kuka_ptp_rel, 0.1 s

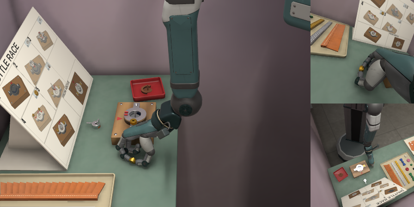R joints -35 100 82 -44 31, 443 303 -3, -6 34 -94, 98 18 0, 7, tips 18 31 107, 18 61 107, 7 44 69. Torso joints 937. Base. Camera -212 913 861, 54 -59 -60, -75 -65 -4

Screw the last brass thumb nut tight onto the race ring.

PTP_REL {A1 0.09, A2 0.07, A3 -0.02, A4 -0.05, A5 -0.07}
GRIP(5.2)
